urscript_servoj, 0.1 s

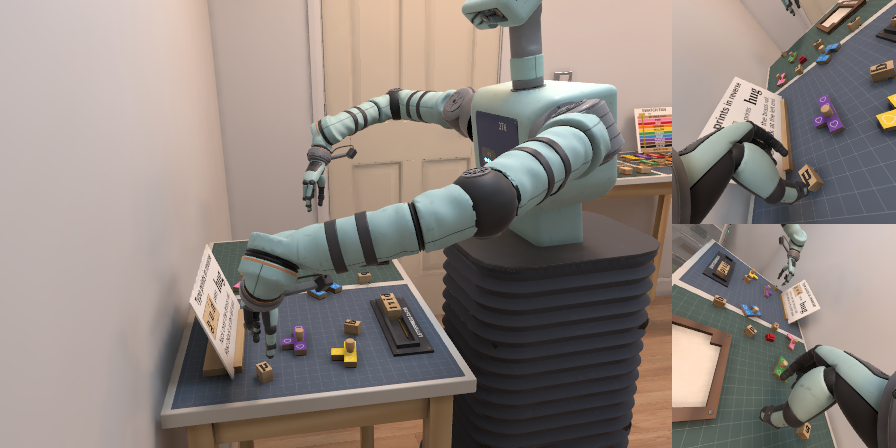R joints 47 88 -46 113 112 -51 -5, 465 -290 123, 0 1 -100, 64 77 1, 26, tips 13 13 105, 13 66 106, 5 36 62. L joints 74 52 -71 49 145 -72 -51, 630 278 64, -1 0 -100, -37 93 0, 25, tips 13 -13 105, 13 -66 105, 5 -36 63. Torso joints 230. Base. Camera 626 1017 497, -15 -94 -31, -98 17 -4
servoj([0.8117, 1.5340, -0.8053, 1.9794, 1.9623, -0.8961, -0.0852]) # right
rq_move(172) # right
set_thumb([0.013, 0.013, 0.105]) # right
set_index([0.013, 0.066, 0.106]) # right
set_middle([0.005, 0.036, 0.062]) # right
servoj([1.3001, 0.9118, -1.2433, 0.8477, 2.5284, -1.2484, -0.8840]) # left
rq_move(175) # left
set_thumb([0.013, -0.013, 0.105]) # left
set_index([0.013, -0.066, 0.105]) # left
set_middle([0.005, -0.036, 0.063]) # left
set_torso([0.230])
set_base([0.000, 0.000, 0.0000])

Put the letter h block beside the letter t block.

servoj([0.8003, 1.5386, -0.8045, 1.9758, 1.9524, -0.8823, -0.0938]) # right
rq_move(171) # right
set_thumb([0.012, 0.013, 0.105]) # right
set_index([0.013, 0.067, 0.106]) # right
set_middle([0.005, 0.037, 0.062]) # right
servoj([1.2440, 0.8392, -1.1309, 0.7538, 2.4625, -1.3036, -0.9278]) # left
rq_move(174) # left
set_index([0.012, -0.066, 0.106]) # left
set_middle([0.006, -0.036, 0.062]) # left
set_torso([0.231])
set_base([0.000, 0.000, -0.0005])
